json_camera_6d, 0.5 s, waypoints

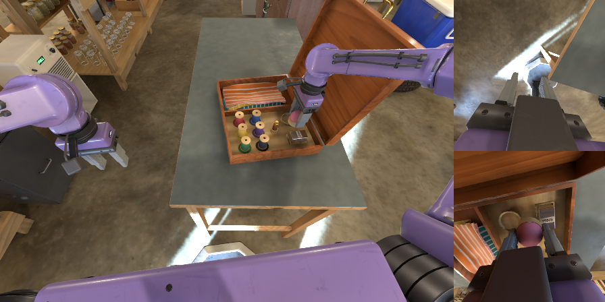R 248 -118 658, 0 54 84, 13 83 -54, 53. L -294 27 482, 0 54 84, 99 -12 7, 46. Base. Camera 584, 0 -54 -84
{"right": {"position": [0.248, -0.118, 0.658], "rotation": [0.991, -0.112, 0.074, 0.134, 0.833, -0.536], "gripper": 0.053}, "left": {"position": [-0.294, 0.027, 0.482], "rotation": [-0.141, -0.834, 0.533, 0.990, -0.120, 0.075], "gripper": 0.046}, "base": [0.000, 0.000, 0.000]}

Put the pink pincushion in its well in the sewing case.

{"right": {"position": [0.247, -0.143, 0.678], "rotation": [0.991, -0.113, 0.077, 0.137, 0.834, -0.535], "gripper": 0.048}, "left": {"position": [-0.293, 0.028, 0.483], "rotation": [-0.141, -0.834, 0.533, 0.990, -0.120, 0.075], "gripper": 0.046}, "base": [0.000, 0.000, 0.000]}
